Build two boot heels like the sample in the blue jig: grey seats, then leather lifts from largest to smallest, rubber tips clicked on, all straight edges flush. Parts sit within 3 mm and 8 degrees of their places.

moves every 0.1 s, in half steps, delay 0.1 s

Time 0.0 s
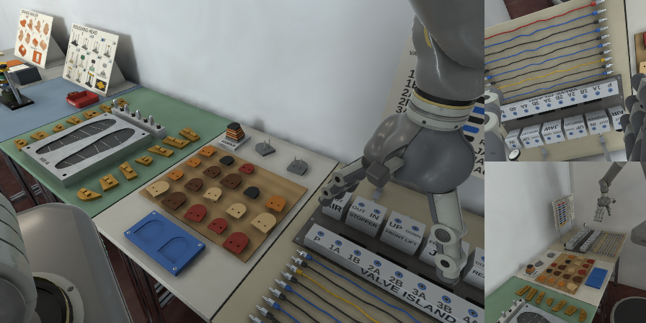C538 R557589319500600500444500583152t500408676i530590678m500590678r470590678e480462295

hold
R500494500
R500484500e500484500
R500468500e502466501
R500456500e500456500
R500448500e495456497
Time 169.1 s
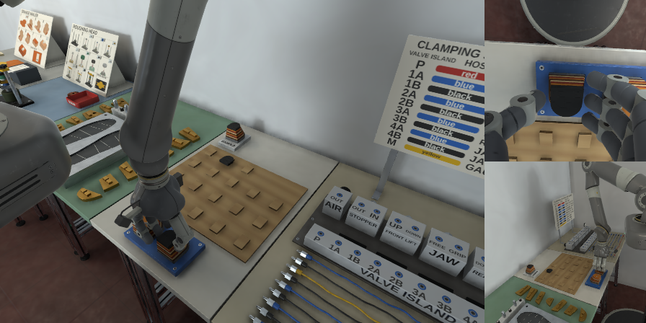C538 R460647360500600500420500560049t500463676i530535678m500535678r470535678e487483366

Rt500504500i500495500
Rt500504500i500495500m500495500r500496500
Rt500504500m500501500r500496500
Rt500500501i500499500m500499500r500501500
Rt500502499i500500499m500498499r500501500
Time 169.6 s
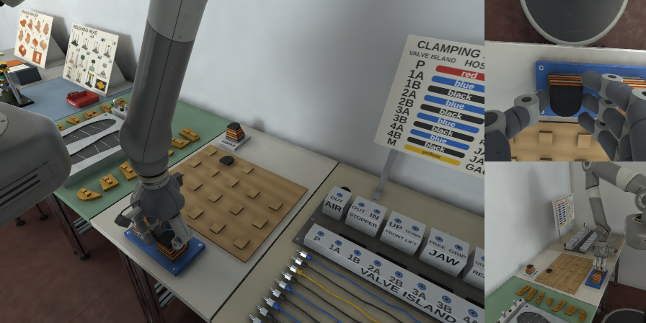C538 R460647360500600500420500560039t500468675i530528678m500531678r470529678e487483366

Rt500505499i500497499m500495499r500498500
hold
R500498500
R500496500t500504499m500495499
R500496500t500504499i500499500r500499500
Ri500499500m500494499
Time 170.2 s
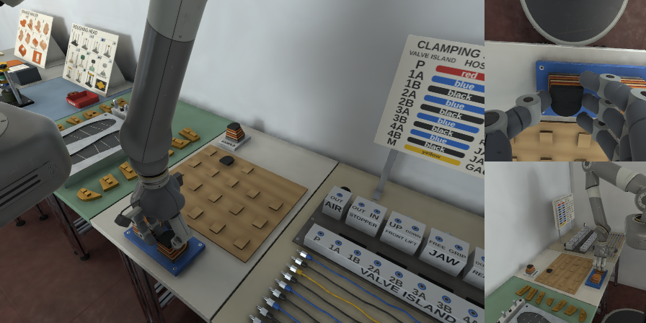C538 R460647360500600500420500560037t500470675i530525677m500531678r470527678e487483366

R500498500r500499500
Rt500504499i500499500
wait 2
R500502500
R500504500
hold
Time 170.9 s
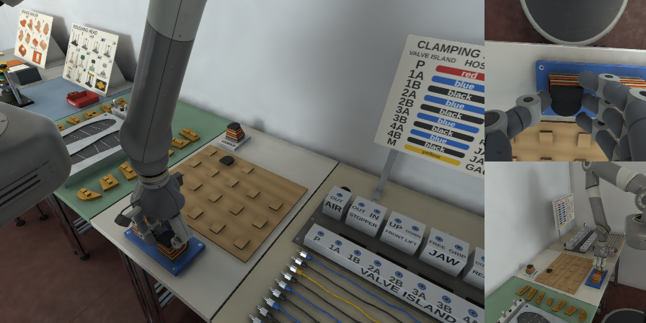C538 R460647360500600500420500560037t500470675i530524677m500530678r470526677e487483366

hold
Rt500503499m500495499
Rt500501500m500498500
Rt500499500i500501500m500501500r500501500
Rt500498500i500503500m500502500r500503500
Rt500496500i500504500m500504500r500504500
Rt500495500i500505500m500505500r500505500
Rt500497500i500506500m500503500r500505500
Rt500498500i500506500m500500499
R499498502t500499500
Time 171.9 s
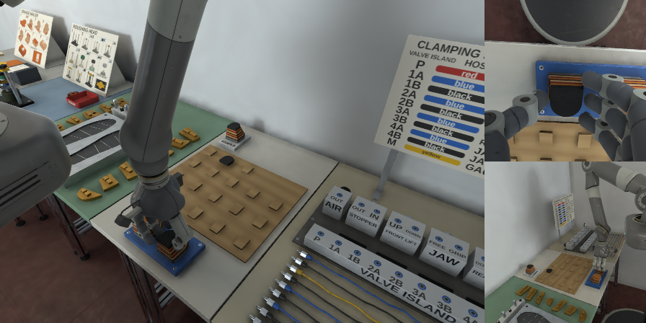C538 R460647360500600500420500560046t500466676i530529677m500535679r470531678e487483366

R502484508i500503501m500499500
R507470522t500499500r500501500
R519476551
R527492578500502500500
R533502596
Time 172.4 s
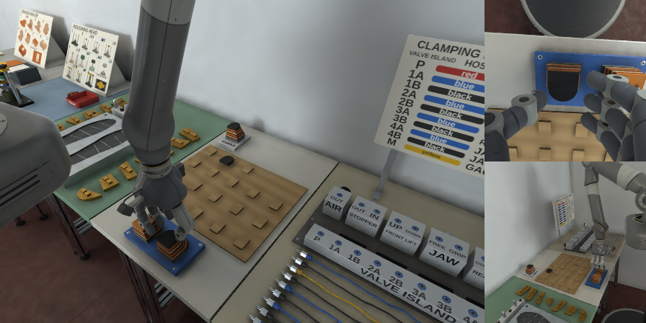C538 R462643366500600501420500560046t500465676i530534678m500534678r470533678e481477369

R537504604500502500500
R535504607500502500500
R535504607500502500500
R536504605500502500500
R536504605500502500500e439522556
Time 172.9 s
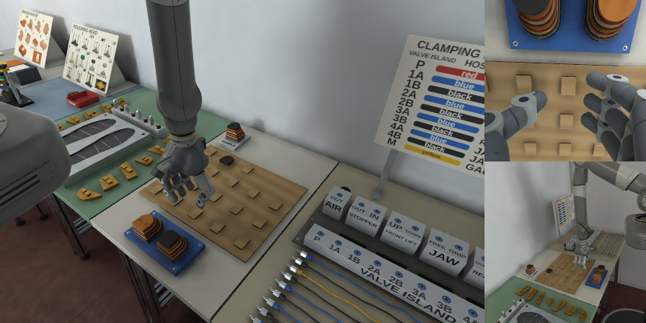C538 R471644394500600500421500562047t500464676i530534678m500534678r470534678e465476385

R536504605501502498500e443530553
R534506604501502498500e452536547
R537506604500502500500e461542541
R537506604500504500500e469546537
R535508602e475552534
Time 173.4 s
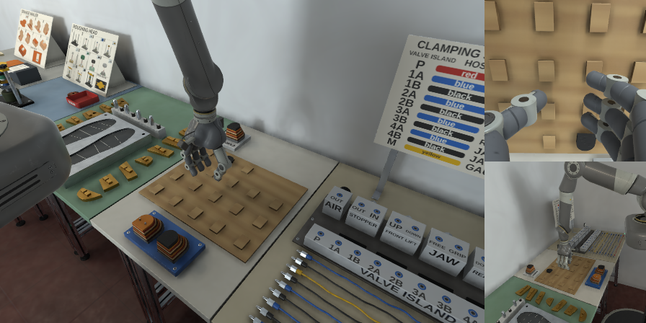C538 R481645423499600500423499563047t500464676i530534678m500534678r470534678e450485399

R535514602e483562532
R534524594503500499500e491570528
R530530582
R521528559
R513520542
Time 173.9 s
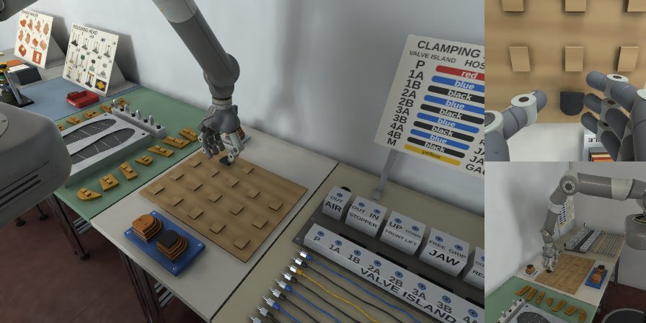C538 R489650450499600500423499564047t500464676i530534678m500534678r470534678e446504407

R507510522
hold
hold
hold
R500516500
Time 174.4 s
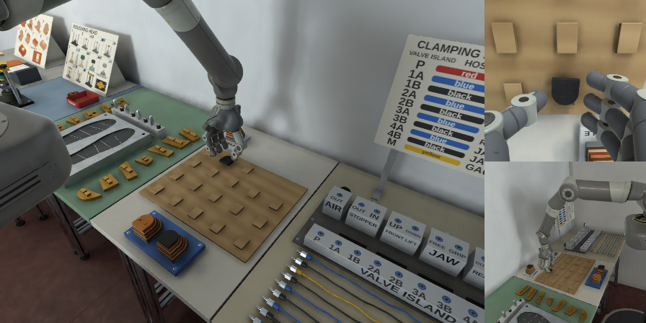C538 R491653456499600501423499564047t500464676i530534678m500534678r470534678e446509408

R500530500
R500536500
R500530500
R499518497
R500504500
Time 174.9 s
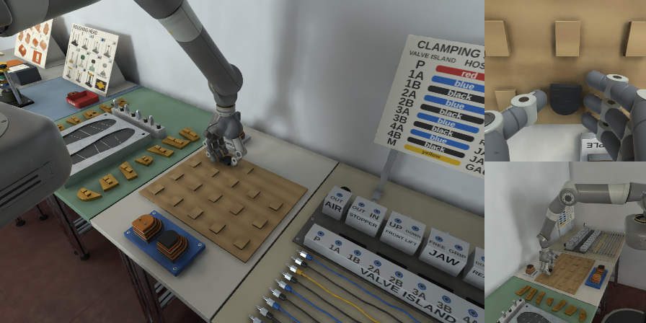C538 R491660456499600501423499564047t500464676i530534678m500534678r470534678e448515409

R500502500
hold
Rt500503501i500496500m500495500r500497501
Rt500504500i500495500r500496500
Ri500495500m500495500r500496500
Rt500505500i500496500m500496500r500495500
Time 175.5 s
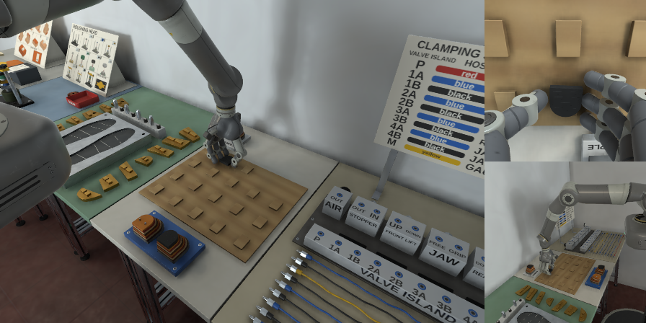C538 R491660456500600501423499564041t500466676i530531678m500530678r470531678e448516409

Rt500503500i500499500m500499500r500499500
Rt500505498i500498499m500497499r500498499
R497500501t500506498
R498482499t500506499i500498500m500496499r500498500
R498460496m500495499
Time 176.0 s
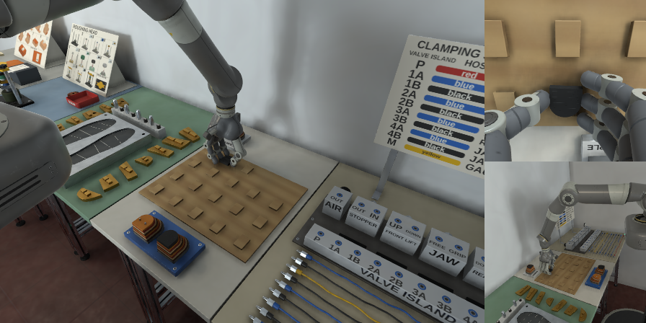C538 R491660456500600501423499564037t500469675i530527677m500529678r470528677e448516409

R487444477i500499500
R470446451i500498500m500494499r500498500
R455462430500498500500t500504499m500493499e481420485
R446482414
R442490406498498499500
